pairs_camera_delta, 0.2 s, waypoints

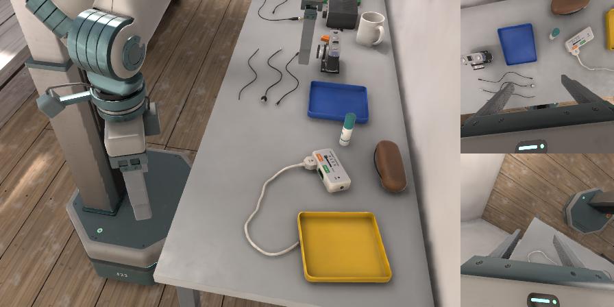R -144 56 657, -1 71 71, -20 -69 69, 88. L 189 -273 1011, 0 70 71, -19 70 -69, 128. Camera 1554, 0 -71 -71

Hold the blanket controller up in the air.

R: position x=+51 y=-5 z=+35 rotation rx=+0.1 ry=-8.1 rz=-8.8 | L: position x=+0 y=+0 z=+0 rotation rx=-0.1 ry=+0.0 rz=+0.0
